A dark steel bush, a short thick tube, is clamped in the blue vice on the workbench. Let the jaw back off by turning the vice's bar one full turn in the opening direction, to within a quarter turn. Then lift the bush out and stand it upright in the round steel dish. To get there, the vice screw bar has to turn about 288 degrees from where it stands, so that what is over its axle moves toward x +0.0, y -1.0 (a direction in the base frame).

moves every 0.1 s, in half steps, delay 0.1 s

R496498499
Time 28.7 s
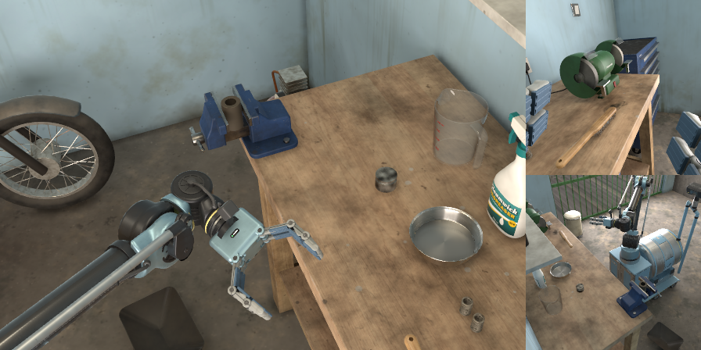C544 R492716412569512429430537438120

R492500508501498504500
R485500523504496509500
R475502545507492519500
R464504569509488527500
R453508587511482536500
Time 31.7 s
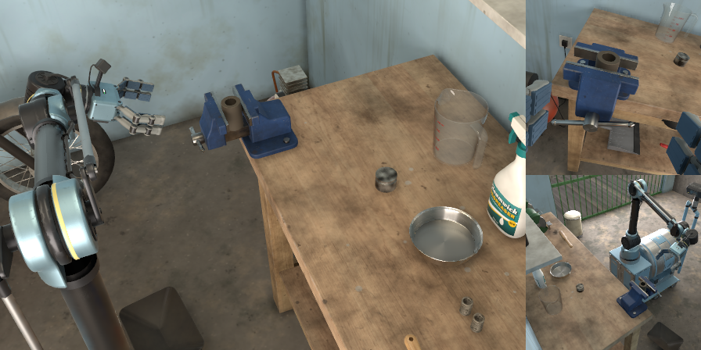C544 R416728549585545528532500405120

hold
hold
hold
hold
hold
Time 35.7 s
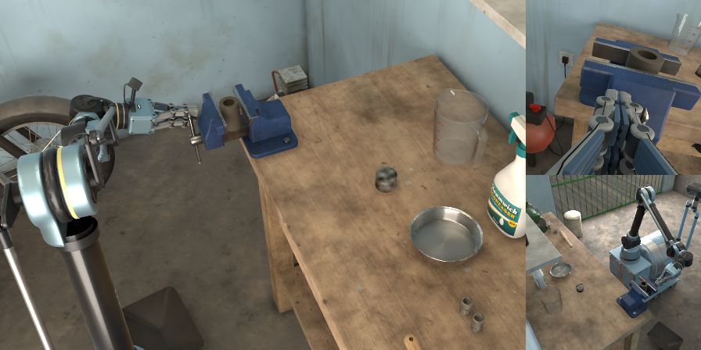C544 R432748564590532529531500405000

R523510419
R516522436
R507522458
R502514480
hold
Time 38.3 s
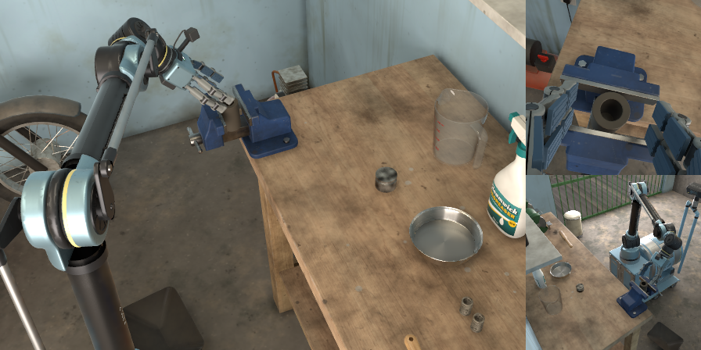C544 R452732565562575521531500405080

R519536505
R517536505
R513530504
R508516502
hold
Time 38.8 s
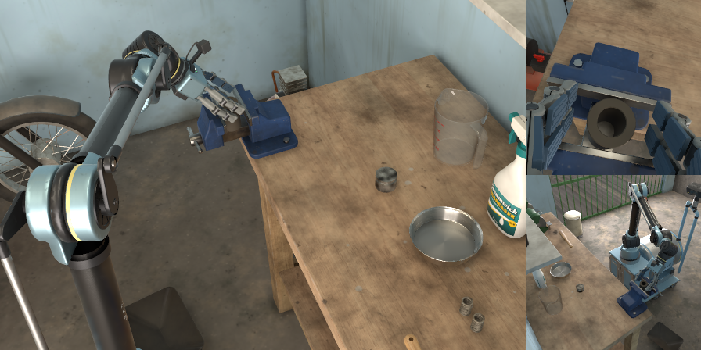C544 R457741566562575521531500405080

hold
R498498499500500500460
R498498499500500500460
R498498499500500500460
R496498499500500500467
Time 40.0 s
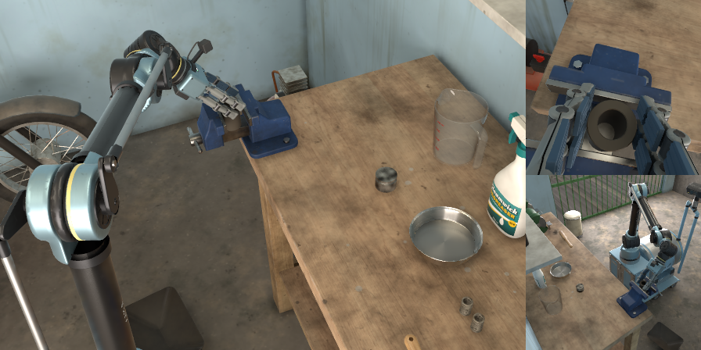C544 R457739566562576521531500405047

R498434501
R496426501
R496426499
R496438499
R498456499
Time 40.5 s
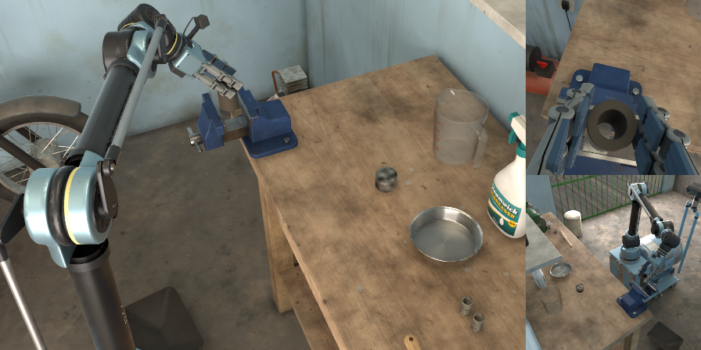C544 R457724566562576521531500405047

R498476499
hold
hold
hold
R510496488
R528496475
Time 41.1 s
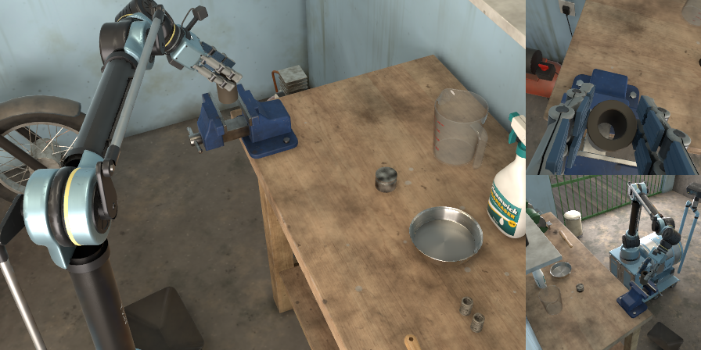C544 R457719566562575521531500405047

R550496456500502500500
R566496444
R582496429
R593498420498502499500
R596500417
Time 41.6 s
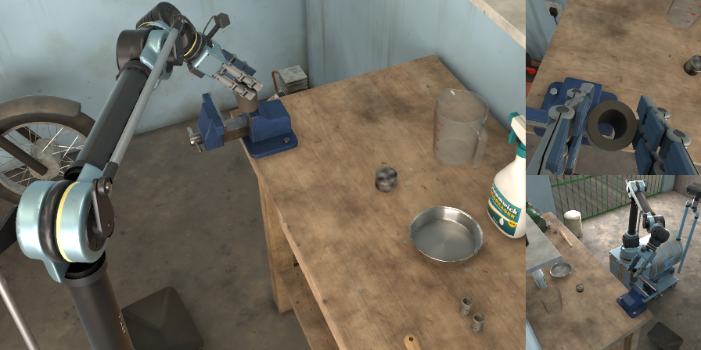C544 R472719555562576520530501405047

R595504419501504498500
R596506417
R596508417
R598508417498502499500
R597508419498504499500
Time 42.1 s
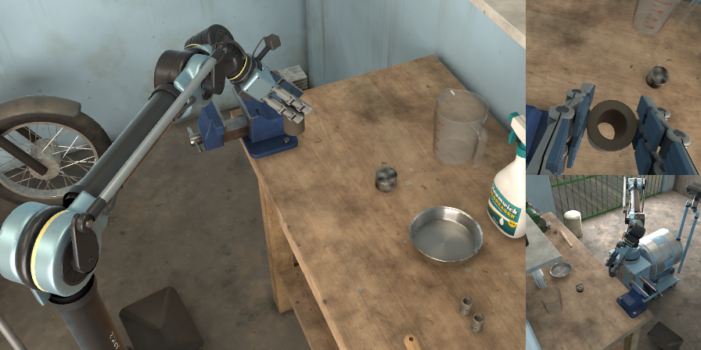C544 R499721534562576519529501404047

R597508419
R596508417
R596508417499504498500
R596508417
R597508419
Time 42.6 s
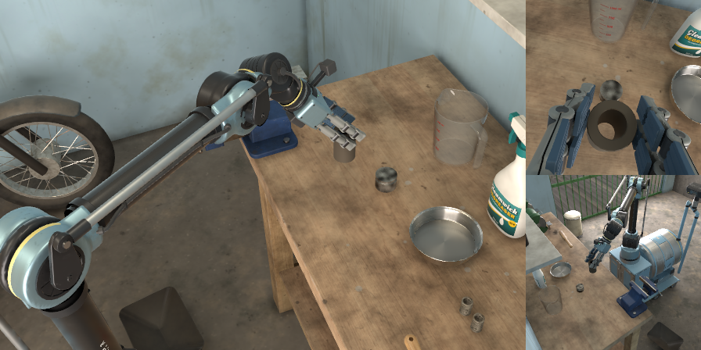C544 R525725514562576518527500404047

R598508417501502498500
R598508417501504498500
R596510417
R595518421498504499500
R592528422
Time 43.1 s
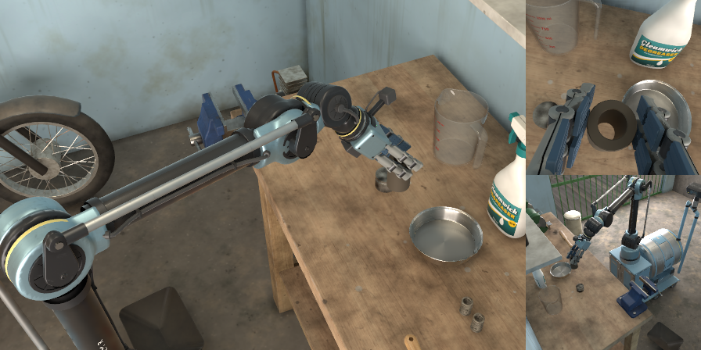C544 R551729493563576517525501403047

R579544433
R563552447
R542546462
R526530474
R511512489
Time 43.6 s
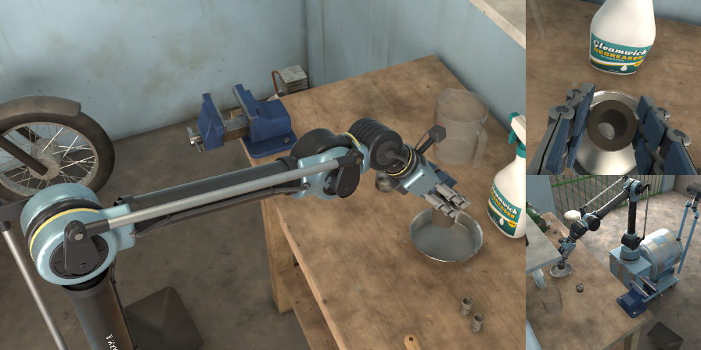C544 R571740478563576516524500403047

R503502497
hold
hold
hold
hold
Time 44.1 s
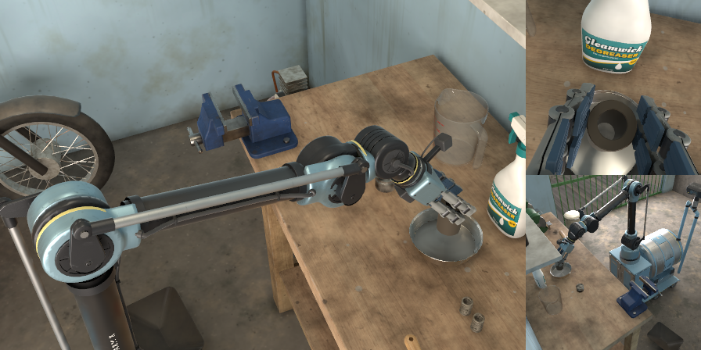C544 R573743476563576516524500403047

R498494501
hold
R498494499
hold
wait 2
R496510499
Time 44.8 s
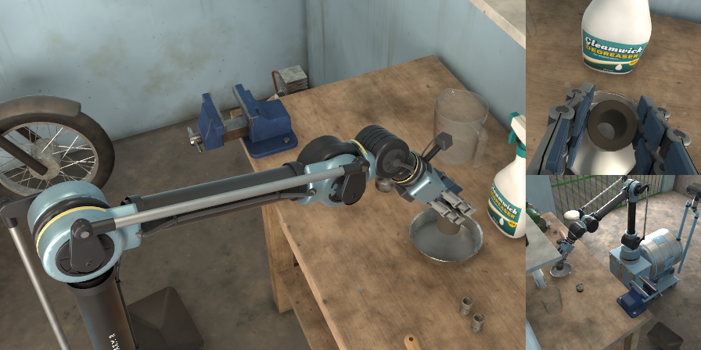C544 R573742476563576516524500403047

R496526499
R498538499
R496540499
R496532499
R496518499
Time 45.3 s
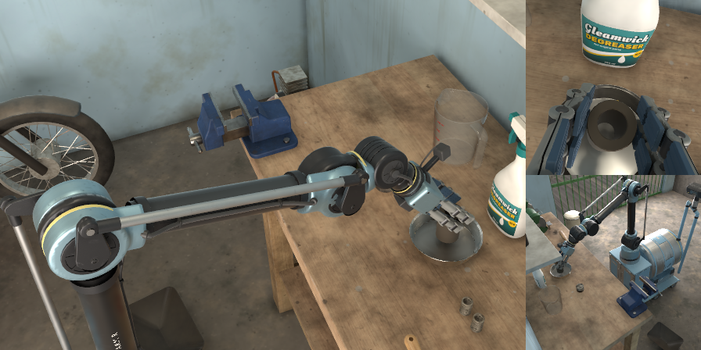C544 R573750476564575516524500403047

R498506499
hold
hold
R498498501500500500527
hold
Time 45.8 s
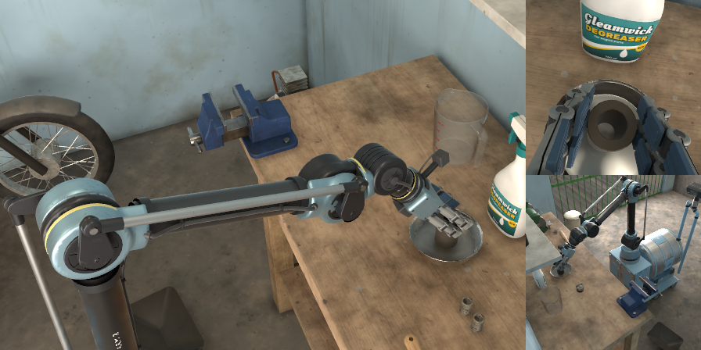C544 R573753476564575516524500403047

R498496499
R498492499
R492482498
R484472498
R475458493
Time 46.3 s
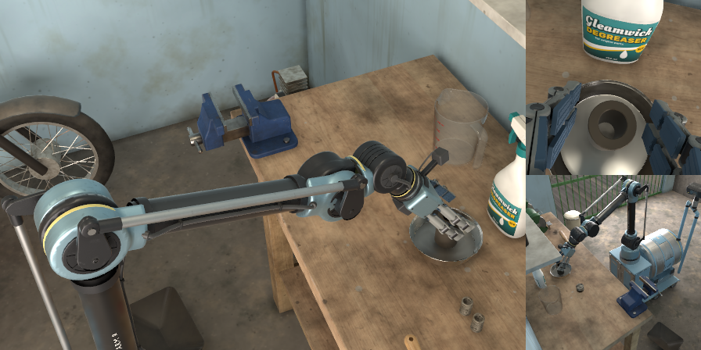C544 R572751476563576516524500403074

R467448493500500500521
R457436490
R451430488500500500533
R451434488
R457444490500500500514
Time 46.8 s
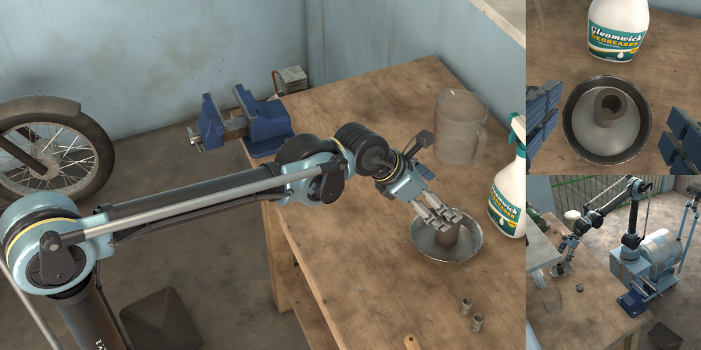C544 R562736474563576516524500403112

R465456492
R474468495
R486484498
hold
hold
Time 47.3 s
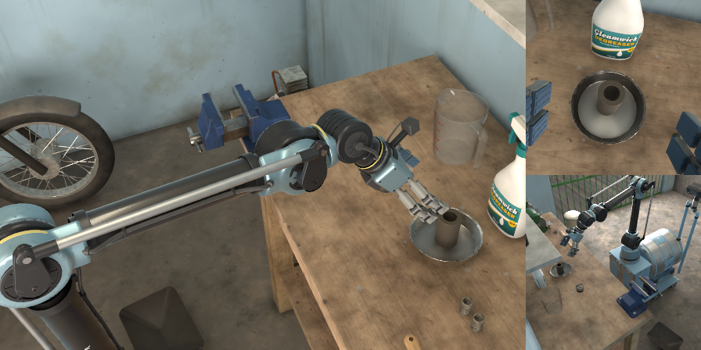C544 R555728472563576516524500403119

hold
hold
hold
hold
hold
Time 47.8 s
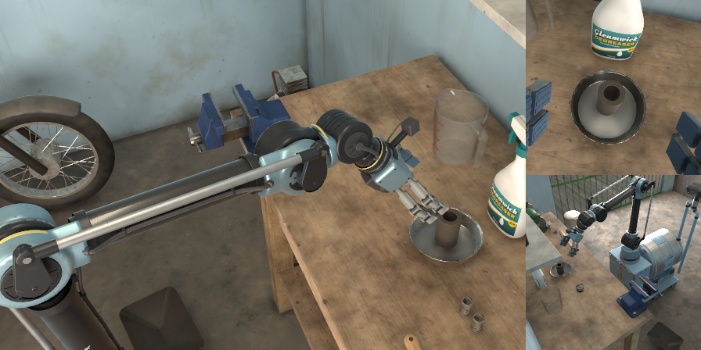C544 R556728472563576516524500403119

hold
hold
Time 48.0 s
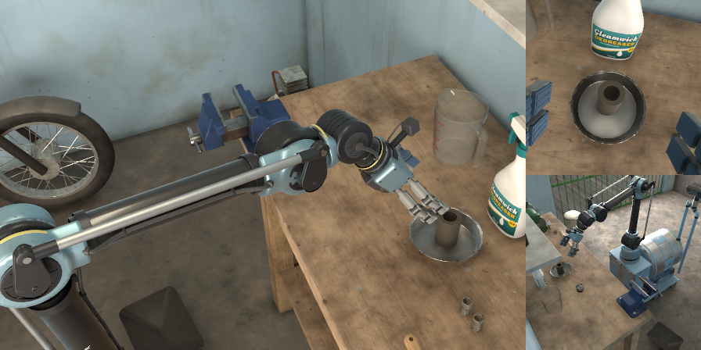C544 R556728472563576516524500403119

hold
hold
hold
hold
hold
hold
hold
R498496499
done
